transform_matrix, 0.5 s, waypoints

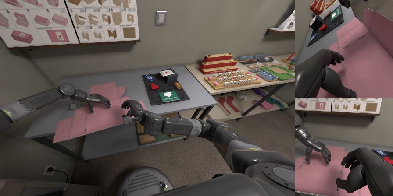R 430 40 931, 32 60 -74, 93 -7 35, 36, tips 15 21 124, 21 72 125, 4 73 125, -13 72 121, -28 75 109. L 543 202 848, 0 0 -100, -24 97 0, 90, tips 15 6 124, 21 -99 126, 4 -99 126, -12 -100 122, -28 -100 105. Base. Head -12 44. Camera 93 -16 1380, 67 -15 -73, -21 -98 1
right matrix: -0.162 0.934 0.317 0.430 0.798 -0.065 0.599 0.040 0.580 0.350 -0.735 0.931; gripper: 0.036; thumb: 0.015 0.021 0.124; index: 0.021 0.072 0.125; middle: 0.004 0.073 0.125; ring: -0.013 0.072 0.121; little: -0.028 0.075 0.109
left matrix: -0.970 -0.244 0.002 0.543 -0.244 0.970 -0.003 0.202 -0.001 -0.003 -1.000 0.848; gripper: 0.090; thumb: 0.015 0.006 0.124; index: 0.021 -0.099 0.126; middle: 0.004 -0.099 0.126; ring: -0.012 -0.100 0.122; little: -0.028 -0.100 0.105
base: 0.000 0.000 0.000
head: -0.209 0.777

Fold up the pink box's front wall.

right matrix: -0.304 0.866 0.396 0.371 0.890 0.110 0.443 0.116 0.340 0.487 -0.804 0.901; gripper: 0.037; index: 0.021 0.073 0.125; little: -0.027 0.075 0.109
left matrix: -0.970 -0.244 0.002 0.543 -0.244 0.970 -0.003 0.203 -0.002 -0.003 -1.000 0.847; gripper: 0.089; index: 0.021 -0.099 0.125; middle: 0.004 -0.099 0.125; ring: -0.013 -0.101 0.122; little: -0.028 -0.100 0.104
